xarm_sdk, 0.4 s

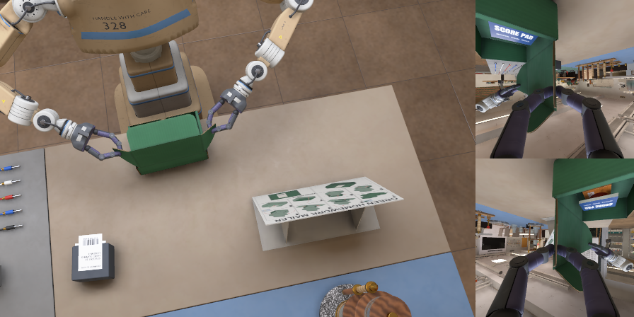R 460 -157 190, 52 76 -38, -83 56 -1, 0, tips 0 -6 145, 0 7 145. L 461 160 189, 52 -77 -38, 83 56 -1, 0, tips 0 7 145, 0 -6 146. Base. Camera 1034 74 1545, -31 10 -94, 26 96 1
right.set_servo_cartesian([459.8, -157.1, 189.9, -179.0, 67.9, -123.2])
right.set_gripper_position(0)
right.move_thumb(0.0, -5.9, 145.4)
right.move_index(0.0, 7.0, 145.3)
left.set_servo_cartesian([460.8, 159.6, 189.3, -179.0, 67.8, 125.0])
left.set_gripper_position(0)
left.move_thumb(0.0, 6.9, 145.2)
left.move_index(0.0, -6.1, 145.8)
base.move(0.0, 0.0, 0.0)

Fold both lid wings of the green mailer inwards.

right.set_servo_cartesian([447.4, -135.5, 189.2, -179.3, 68.2, -136.3])
right.move_thumb(0.0, 15.1, 133.4)
right.move_index(0.0, -19.5, 128.9)
left.set_servo_cartesian([448.1, 138.2, 189.0, -179.1, 68.0, 137.8])
left.move_thumb(0.0, -12.6, 133.7)
left.move_index(0.0, 22.7, 128.0)
base.move(0.0, 0.1, 0.0)
